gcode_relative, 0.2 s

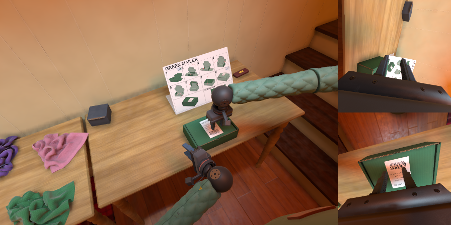R 616 -198 903, 3 0 -100, 1 100 0, 39. L 547 5 935, 93 16 -34, 35 -1 94, 33. Base. Camera 165 170 1659, 64 -19 -75, -40 -91 -11

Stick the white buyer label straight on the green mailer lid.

T1 G91 G1 X5.5 Y-40.0 Z21.3 A0.0 B0.0 C0.0 S54.0
T2 G91 G1 X-0.5 Y0.4 Z0.3
